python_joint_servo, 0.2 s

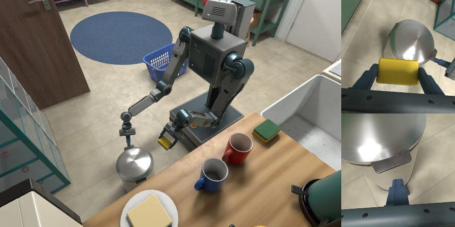R joints 33 -5 47 36 -61 108, 731 -55 331, 32 59 -74, 88 -48 0, 0. L joints 13 -4 119 1 -98 -163, 577 205 552, 55 -9 -83, 22 -95 24, 79. Torso joints 395. Camera 939 760 1548, -39 -54 -74, -81 58 0
right.servo_j([0.583, -0.092, 0.820, 0.630, -1.072, 1.888])
right.gripper.move(0.000)
left.servo_j([0.221, -0.068, 2.084, 0.025, -1.714, -2.841])
left.gripper.move(0.079)
torso.move(0.395)

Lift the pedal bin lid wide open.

right.servo_j([0.606, -0.108, 0.765, 0.632, -1.036, 1.874])
left.gripper.move(0.069)
